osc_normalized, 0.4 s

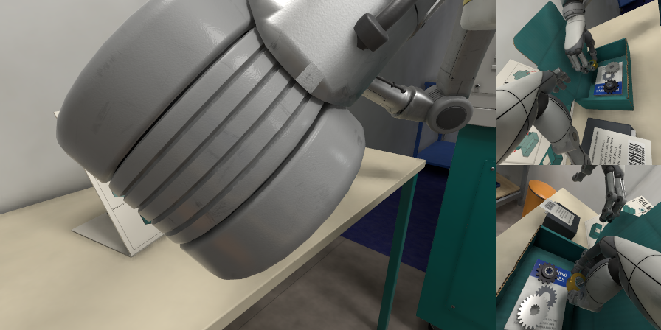R 451 -144 108, 1 1 -100, 43 90 2, 29, tips 15 27 134, 25 70 135, 7 74 135, -11 67 132. L 454 61 168, 1 0 -100, -40 92 0, 104, tips 6 38 116, 25 -141 112, 6 -135 116, -13 -137 113. Base. Camera 187 588 372, 43 -83 -36, -89 -45 -1

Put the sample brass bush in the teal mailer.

[0.011, 0.003, -0.163, 0.000, 0.000, 0.000, 0.73, 0.000, -0.001, 0.006, 0.000, 0.000, 0.000, 0.001, 0.006, 0.006, 0.000, 0.000, 0.000, 0.000, 0.000, 0.000, 0.000, 0.000, 0.000, -1.00, -0.002, -0.011, 0.007, 0.001, 0.011, 0.004, -0.001, -0.013, -0.003, -0.001, 0.023, 0.027, 0.000, 0.000, 0.000]
